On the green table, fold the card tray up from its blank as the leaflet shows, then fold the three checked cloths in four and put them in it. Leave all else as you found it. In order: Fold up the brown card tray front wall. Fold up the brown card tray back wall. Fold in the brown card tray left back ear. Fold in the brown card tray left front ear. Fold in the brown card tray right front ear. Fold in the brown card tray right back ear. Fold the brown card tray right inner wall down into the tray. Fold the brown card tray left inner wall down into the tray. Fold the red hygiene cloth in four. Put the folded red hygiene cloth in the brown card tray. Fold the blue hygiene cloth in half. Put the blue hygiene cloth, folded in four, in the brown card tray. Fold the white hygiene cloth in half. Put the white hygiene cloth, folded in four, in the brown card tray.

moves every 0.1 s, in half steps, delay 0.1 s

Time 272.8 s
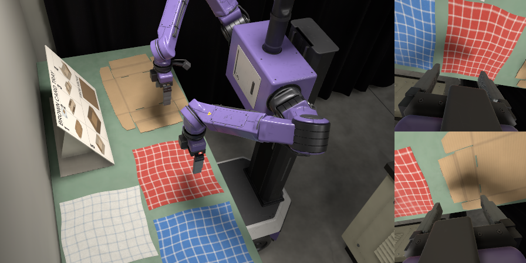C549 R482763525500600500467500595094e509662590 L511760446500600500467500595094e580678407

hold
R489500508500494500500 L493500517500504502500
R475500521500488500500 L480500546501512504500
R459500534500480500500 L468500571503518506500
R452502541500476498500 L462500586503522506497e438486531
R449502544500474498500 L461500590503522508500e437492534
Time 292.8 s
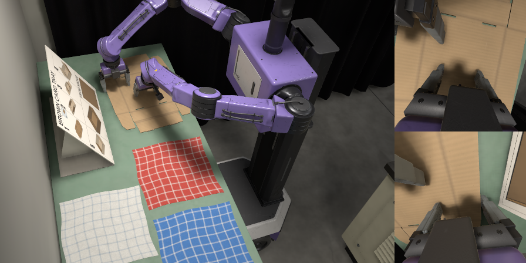C549 R430793566504600502409504460094e488704612 L461792560482590540591500540076e520721474

R505496503
R505492503
R507490505
R507490505
R507490505
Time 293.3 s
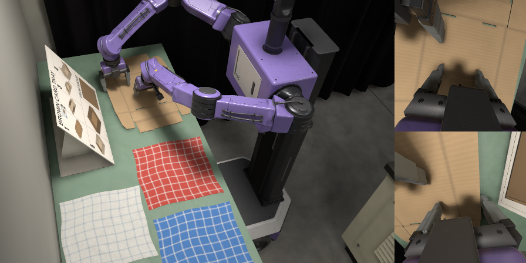C549 R430792566504600502409504460094e488703612 L461792560483590540592500540076e520721474

R502492502
hold
hold
R496502501
hold
R501498504496502501500
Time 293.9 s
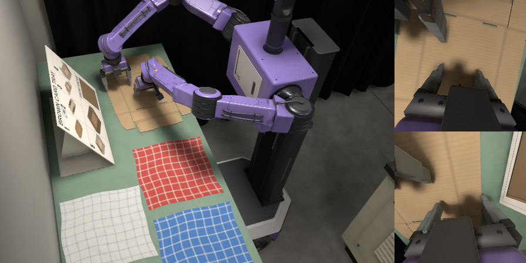C549 R431790566505600502409505460094e489702613 L461792560482590540592500540076e520721474

R510488508488504500500e521504539 L496518501
R519480517482506501500e535508561 L496516501
R526474522478508502500 L496512501
R532478523476510504500 L498512500
R538484520474510505500 L500512502
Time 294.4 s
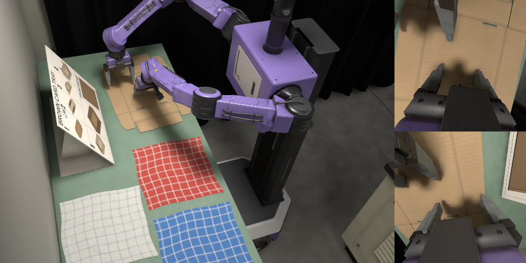C549 R435786569503600492407500463094e494703622 L461792560483590539592500540076e520721474

R548490520476508504500 L504512501500500500500
R559496524481502505500 L509512503
R574498528483500505500 L513512504500502500500
R587500531483498505500 L517512505
R595500532483498507500 L517512507498504498500
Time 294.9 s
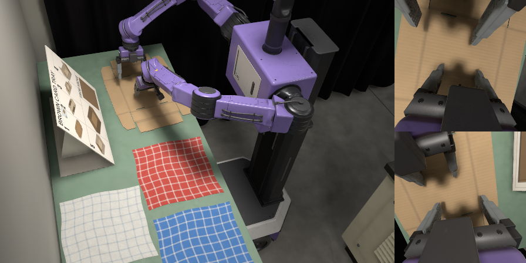C549 R447784574498597476406490467094e509710639 L462792560482590540592500540076e519720474

R602502535483496507500e634624558 L519512507498504498500
R606502534483496507500e647630537 L519512507
R606502538485496507500 L521512506500504498500
R604500536485498507500 L519512507500504498500
R597502534487498506500 L519512507500504500500
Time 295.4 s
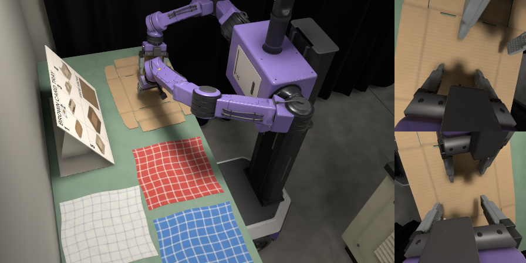C549 R470784582492592463408479467094e538736651 L465792561483590540592500538076e519719473

R586502529487498506500 L519512507500504500500
R578502527487498504500e620546465 L519512507500504498500
R567500523489498504500e604530465 L517512505498504498500
R556502519489496504500e588506472 L515512505498504498500
R546510516491496506500e581492476 L515512505
